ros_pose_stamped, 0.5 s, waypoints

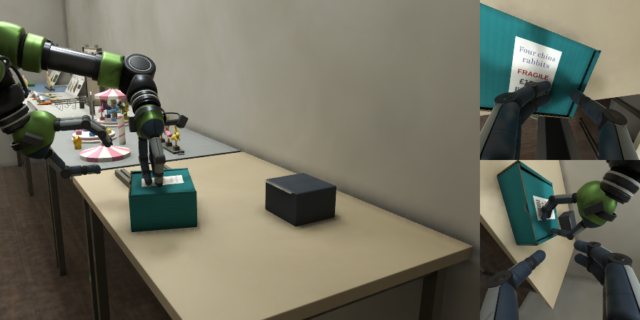R 296 8 168, 90 -17 -40, 37 -18 91, 43, tips 0 -31 145, 12 29 146, -12 30 146. L 413 18 99, 0 -20 -98, -10 -97 20, 29, tips 0 24 145, 12 -22 146, -12 -22 147. Base. Camera 101 -868 382, 49 83 -25, 86 -50 0
right_pose: {position: {x: 0.2962, y: 0.0077, z: 0.1680}, orientation: {x: 0.672, y: 0.498, z: 0.371, w: 0.402}}
right_gripper: {position: 0.0434}
right_thumb: {thumb_x: 0.0000, thumb_y: -0.0310, thumb_z: 0.1451}
right_index: {index_x: 0.0115, index_y: 0.0294, index_z: 0.1463}
right_middle: {middle_x: -0.0115, middle_y: 0.0296, middle_z: 0.1463}
left_pose: {position: {x: 0.4131, y: 0.0178, z: 0.0991}, orientation: {x: 0.993, y: -0.052, z: 0.006, w: 0.102}}
left_gripper: {position: 0.0290}
left_thumb: {thumb_x: 0.0000, thumb_y: 0.0238, thumb_z: 0.1454}
left_index: {index_x: 0.0115, index_y: -0.0222, index_z: 0.1464}
left_middle: {middle_x: -0.0115, middle_y: -0.0225, middle_z: 0.1466}
base: {forward: 0.0000, left: 0.0000, turn_left: 0.000}

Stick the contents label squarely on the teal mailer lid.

right_pose: {position: {x: 0.2966, y: 0.0077, z: 0.1679}, orientation: {x: 0.673, y: 0.497, z: 0.370, w: 0.404}}
right_gripper: {position: 0.0435}
right_thumb: {thumb_x: 0.0000, thumb_y: -0.0314, thumb_z: 0.1447}
right_index: {index_x: 0.0115, index_y: 0.0292, index_z: 0.1462}
right_middle: {middle_x: -0.0115, middle_y: 0.0297, middle_z: 0.1461}
left_pose: {position: {x: 0.4295, y: 0.0546, z: 0.1437}, orientation: {x: 0.993, y: -0.057, z: 0.002, w: 0.103}}
left_gripper: {position: 0.0394}
left_thumb: {thumb_x: 0.0000, thumb_y: 0.0282, thumb_z: 0.1454}
left_index: {index_x: 0.0115, index_y: -0.0281, index_z: 0.1469}
left_middle: {middle_x: -0.0115, middle_y: -0.0281, middle_z: 0.1464}
base: {forward: -0.0002, left: 0.0000, turn_left: 0.000}
